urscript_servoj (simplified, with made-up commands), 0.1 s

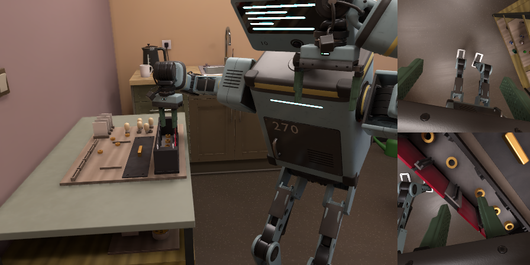R joints -34 71 83 135 98 -111 14, 265 -469 141, 0 0 -100, 24 -97 0, 40. L joints 146 36 -73 103 122 -115 78, 401 161 353, 0 0 -100, 0 -100 0, 110. Torso joints 388. Base. Camera 1127 391 546, -73 -60 -34, -63 78 -3
right: servoj([-0.5865, 1.2395, 1.4570, 2.3525, 1.7147, -1.9312, 0.2430])
right: rq_move(163)
left: servoj([2.5410, 0.6217, -1.2737, 1.7957, 2.1258, -2.0016, 1.3585])
left: rq_move(0)
set_torso([0.388])
set_base([0.000, 0.000, 0.0000])

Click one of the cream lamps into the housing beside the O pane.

right: servoj([-0.7167, 1.1645, 1.5777, 2.2984, 1.6965, -1.9177, 0.4143])
left: servoj([2.5424, 0.6209, -1.2731, 1.7950, 2.1265, -2.0027, 1.3592])
